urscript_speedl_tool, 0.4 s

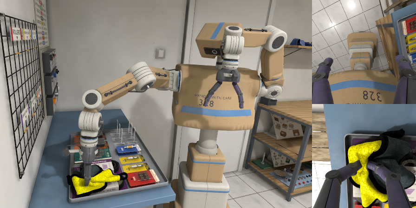R -226 514 684, -6 100 -8, -34 5 94, 4, tips 0 -10 145, 0 11 146. L 294 227 841, 0 100 0, -100 0 -1, 126, tips 0 75 146, 0 -74 147. Base. Camera 566, 2 28 96, 100 -7 0

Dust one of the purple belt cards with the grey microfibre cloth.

speedl(in_tool([-0.104, -0.048, -0.006, 0.02, 0.00, -0.01]), a=5) # right
rq_move(255) # right
set_thumb([0.000, 0.000, 0.000]) # right
set_index([0.000, 0.000, 0.000]) # right
speedl(in_tool([0.001, -0.002, 0.000, 0.00, 0.00, 0.00]), a=5) # left
rq_move(0) # left
set_thumb([0.000, 0.000, 0.000]) # left
set_index([0.000, 0.000, 0.000]) # left
set_base([0.000, 0.000, 0.000])
